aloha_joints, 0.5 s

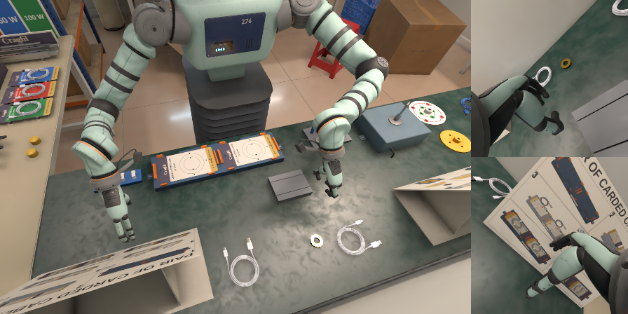R joints 23 46 7 103 71 -97 40, 523 -403 108, 0 0 -100, 100 0 0, 81, tips 13 -10 103, 18 89 104, 3 90 105. L joints 66 44 -59 95 74 -99 101, 560 145 82, -15 -1 -99, -97 -17 15, 19, tips 14 -17 90, 14 -61 91, 5 -36 62. Torso joints 233. Base. Camera 832 -221 723, -56 18 -81, 28 96 2
[1.146, 0.773, -1.030, 1.660, 1.296, -1.723, 1.769, 0.24, 0.014, -0.017, 0.090, 0.014, -0.061, 0.091, 0.005, -0.036, 0.062, 0.395, 0.795, 0.115, 1.793, 1.232, -1.687, 0.697, 1.00, 0.013, -0.010, 0.103, 0.018, 0.089, 0.104, 0.003, 0.090, 0.105, 0.233, 0.000, 0.000, 0.000]

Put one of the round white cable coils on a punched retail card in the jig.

[1.199, 0.591, -1.029, 1.167, 1.052, -1.445, 1.583, 0.07, 0.014, -0.024, 0.089, 0.015, -0.052, 0.089, 0.005, -0.036, 0.060, 0.394, 0.796, 0.115, 1.793, 1.233, -1.687, 0.697, 1.00, 0.013, -0.010, 0.103, 0.018, 0.089, 0.104, 0.003, 0.090, 0.105, 0.233, 0.000, 0.000, 0.000]
